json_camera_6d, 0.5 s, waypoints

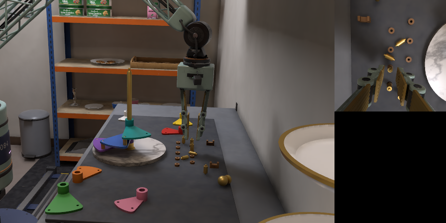R 90 73 1301, -3 96 28, -99 -7 13, 29. Base. Camera 1293, 3 -96 -28
{"arm": {"position": [0.090, 0.073, 1.301], "rotation": [-0.148, 0.271, -0.951, -0.989, -0.072, 0.133], "gripper": 0.029}, "base": [0.000, 0.000, 0.000]}

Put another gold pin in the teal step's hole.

{"arm": {"position": [0.089, 0.110, 1.312], "rotation": [-0.148, 0.271, -0.951, -0.988, -0.073, 0.133], "gripper": 0.029}, "base": [0.000, 0.000, 0.000]}
